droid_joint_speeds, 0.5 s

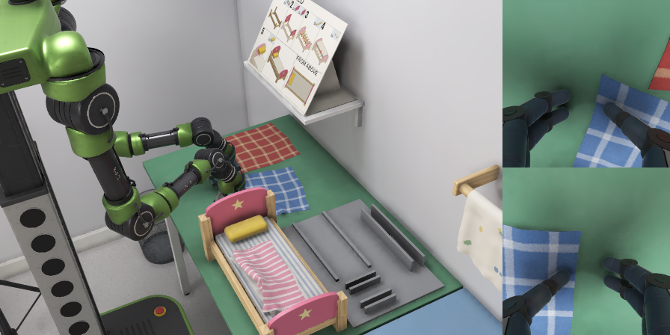R joints -32 0 90 -20 -60 -143, 457 -16 11, -8 0 -100, -100 -1 8, 39, tips 0 -28 145, 12 28 147, -12 28 147. L joints -13 -3 93 -9 -56 -164, 488 141 12, -8 0 -100, 100 1 -8, 39, tips 0 29 146, 12 -28 146, -12 -28 146. Torso joints 678. Base. Camera 28 -1399 1292, 27 74 -61, 91 -40 -8

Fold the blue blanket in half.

[-0.10, -0.09, 0.10, -0.05, -0.05, 0.10, 0.69, 0.000, -0.005, 0.000, 0.000, 0.000, 0.000, 0.000, 0.000, 0.000, 0.01, -0.12, 0.12, 0.00, 0.00, -0.01, 0.71, 0.000, 0.000, 0.000, 0.000, 0.000, 0.000, 0.000, 0.000, 0.000, 0.000, 0.000, 0.000, 0.000]
